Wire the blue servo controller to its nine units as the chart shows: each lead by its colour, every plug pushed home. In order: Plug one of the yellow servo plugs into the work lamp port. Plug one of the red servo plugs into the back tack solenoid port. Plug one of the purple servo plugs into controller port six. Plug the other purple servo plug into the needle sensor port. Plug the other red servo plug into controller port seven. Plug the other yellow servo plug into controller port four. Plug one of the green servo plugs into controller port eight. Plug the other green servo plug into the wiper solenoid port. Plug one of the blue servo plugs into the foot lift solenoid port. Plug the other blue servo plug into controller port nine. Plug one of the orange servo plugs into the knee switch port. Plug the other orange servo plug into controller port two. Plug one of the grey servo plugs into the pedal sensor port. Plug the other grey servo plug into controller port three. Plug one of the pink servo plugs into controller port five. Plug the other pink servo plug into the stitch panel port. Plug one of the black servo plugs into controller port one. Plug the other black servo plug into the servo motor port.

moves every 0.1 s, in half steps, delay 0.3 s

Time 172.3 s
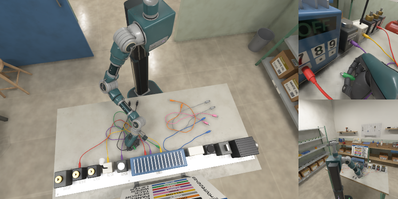C567 R474785280522591465416500446002t518534606i519556608m506545563r490544555l478542551e433730375

R499476506t500498500i500502500
R499468508t500497500i500502500
R496474518t500493501i499508500m500499505r500498504l500498504
R495484524t500496501m500498507r500496505l500499503
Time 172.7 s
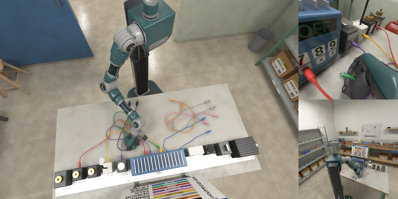C567 R474784280522591465416500446004t518533606i518558608m506545563r490544555l478542551e432730375

R496492518m500498508r500499505l501498506
Rm500500506r500499503l500500503
Ri500501500m500501504l500500503
Rr500500502l500500502
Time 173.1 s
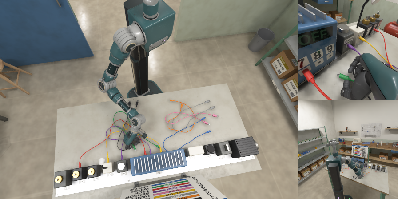C567 R473780283522591465416500446012t518527607i518564608m506544567r490541559l478541553e430729377

R501500502m500500502r500500502
R502506496500498500500r500500502
R504512489r500500502l501500501
R506514485500498500500r500500502
